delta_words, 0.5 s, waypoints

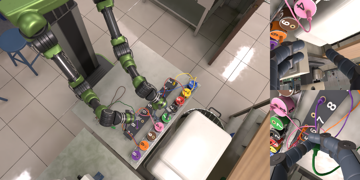R 5 1180 234, 34 92 18, -94 34 8, 0, tips 0 -8 143, 12 -2 142, -12 13 147. L 173 1157 228, 22 77 -60, 97 -21 8, 36, tips 0 27 145, 12 -26 147, -12 -26 147. Base. Camera 1369, 1 94 33, 100 -1 0

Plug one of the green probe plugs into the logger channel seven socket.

R right 47 down 71 near 12 tipaway 23 cw 18 tipleft 1t500516492i500492495m500476488 L right 0 open 1t500500500i500500500m500500500 B500500500
